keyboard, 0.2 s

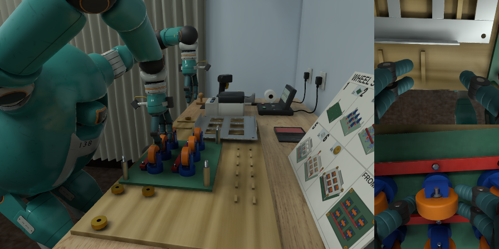R -83 255 686, 6 100 -1, 22 0 98, 40, tips 0 -29 145, 12 28 147, -12 28 146. L 8 176 963, 1 100 -1, -24 -1 -97, 53, tips 0 36 146, 12 -35 147, -12 -35 147. Base. Camera 1083, -1 29 96, 100 4 0

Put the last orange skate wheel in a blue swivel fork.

R> x14 thumb 0 -11 3 index 0 10 2 middle 0 8 2 L> d19 f5 w3 q6 x19 thumb 0 -11 0 index 0 12 0 middle 0 13 0
